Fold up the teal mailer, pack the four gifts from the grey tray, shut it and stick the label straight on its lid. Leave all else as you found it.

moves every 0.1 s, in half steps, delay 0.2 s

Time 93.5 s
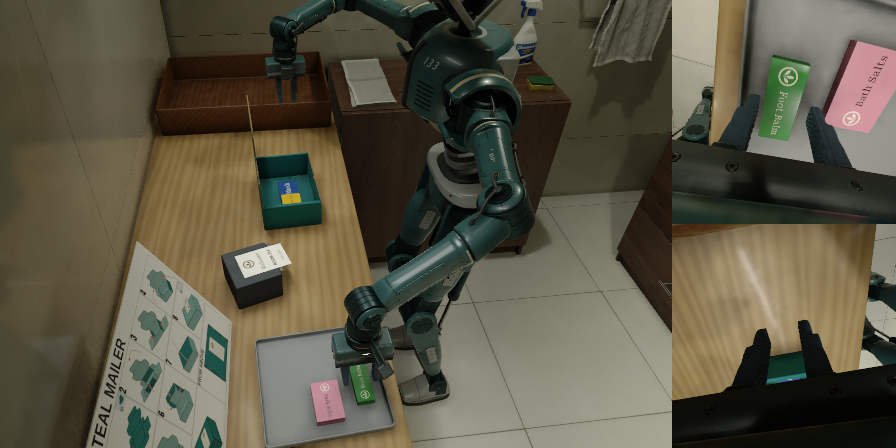C541 R464709628500600500598500520030e512648685 L514747408501600500402501482049e574658437

L500504500
hold
L500500500500500500497
hold
L500498500500500500497
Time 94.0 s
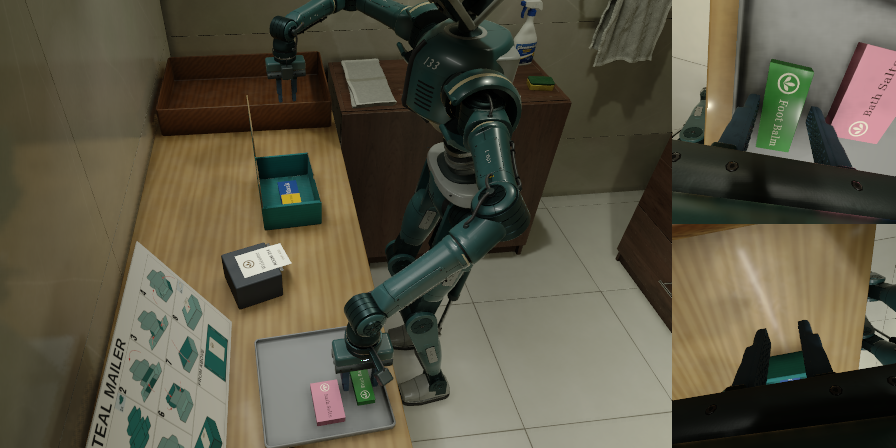C541 R464709628500600500598500520030e512648685 L514750408500600500402500482049e572659437

L500498500500500500497
L500500500500500500497
L500500500500500500497
L500500500500500500497
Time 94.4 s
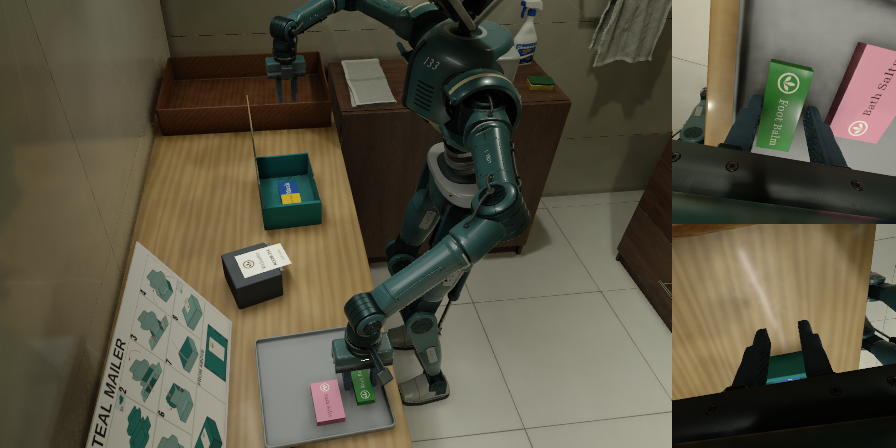C541 R464709628500600500598500520030e512648685 L514750408500600500402500482041e572659437

L500500500500500500497
L500500500500500500497
L500500500500500500497
hold
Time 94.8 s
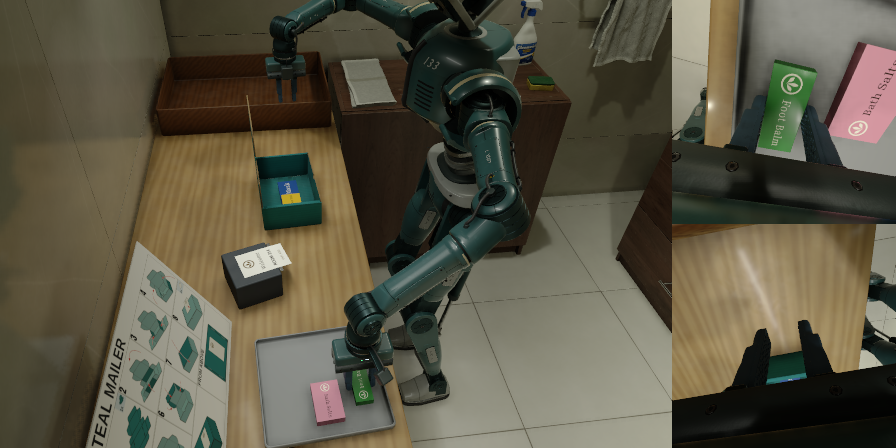C541 R464709628500600500598500520030e512648685 L514750408500600500402500482036e572659437

L500500500500500500497
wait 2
L500486500
L499470504
L495450517
L491438535
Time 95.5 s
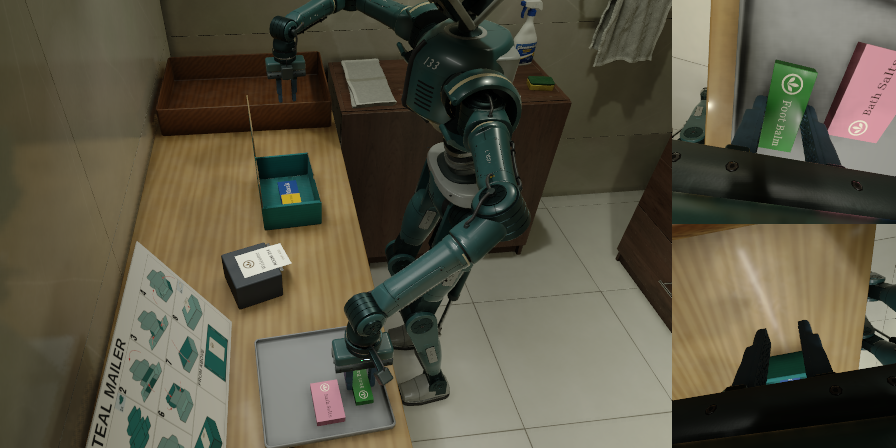C541 R464709628500600500598500520030e512648685 L514748408500600500402500482035e574658437

L485436561
L478442584
L473450601
L469458610
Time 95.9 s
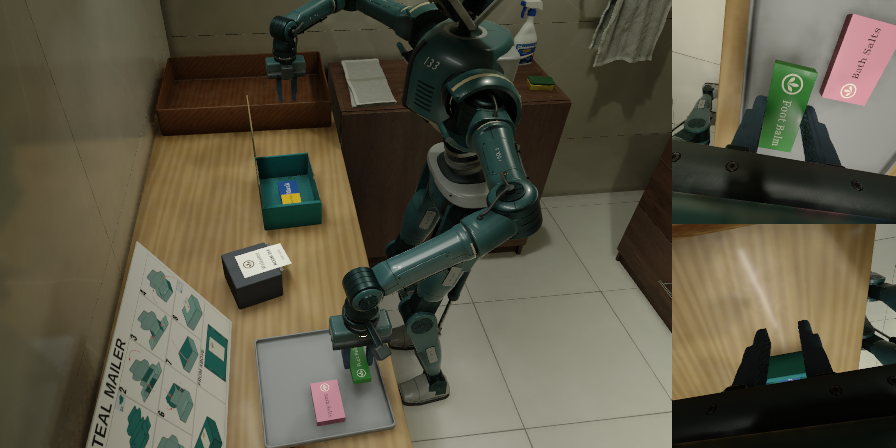C541 R464709628500600500598500520030e512648685 L512737415500600500402500482035e579657437

L468466619
L466470624
L465474628e454486501
Re502494501 L465478628e440480504
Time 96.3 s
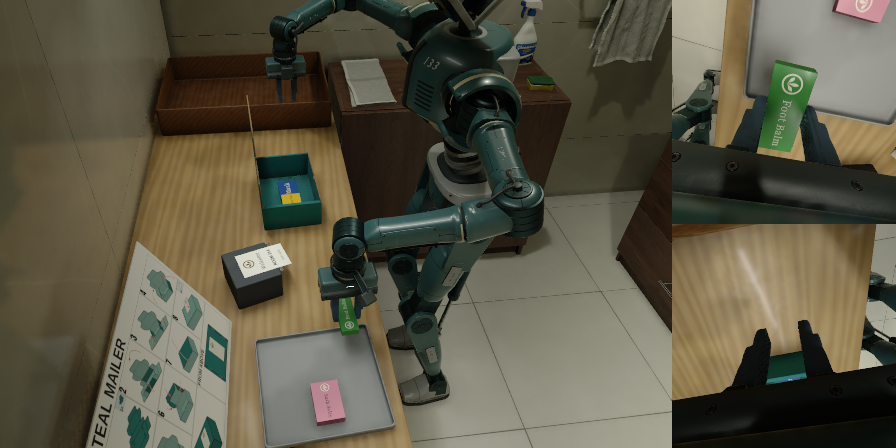C541 R464709628500600500598500520030e512648685 L505727441500600499402500482035e577656437

L461486631e425480509
L461492633e412484517
L459496637e400486525
L457500638502498501500e391484537
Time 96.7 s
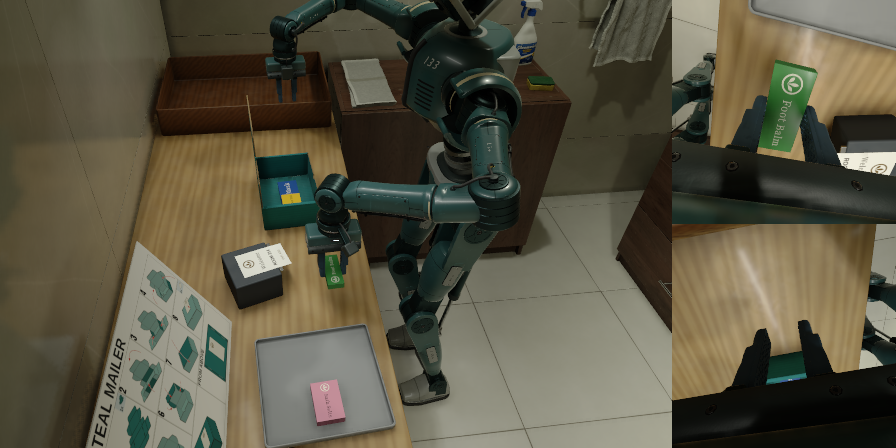C541 R464710628500600500598500520030e512648685 L497723468500600500402500482035e561652439

L457502638
L457502636
L455502637
L454506634e391498586
